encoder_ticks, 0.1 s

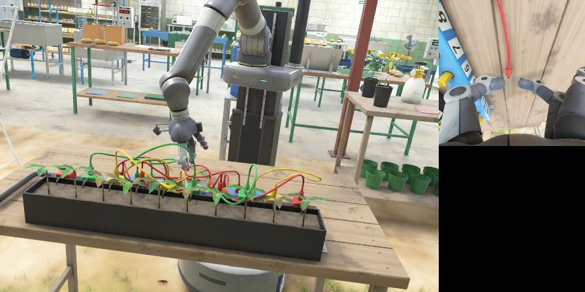R joints -7 55 -18 99 25 51 116, 569 -11 59, -14 19 -97, -96 -26 9, 24, tips 0 -25 157, 30 125 157, 0 22 160, -30 125 157. Torso joints 875. Base. Camera 1640 534 572, -87 -36 -34, -41 91 9
1964,2678,1843,3174,2333,2623,3368,24,0,-25,157,30,125,157,0,22,160,-30,125,157,875,0,0,2048

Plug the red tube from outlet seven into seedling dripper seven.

1970,2692,1849,3168,2344,2616,3365,24,0,-25,158,30,124,158,0,22,160,-30,125,157,875,0,0,2048
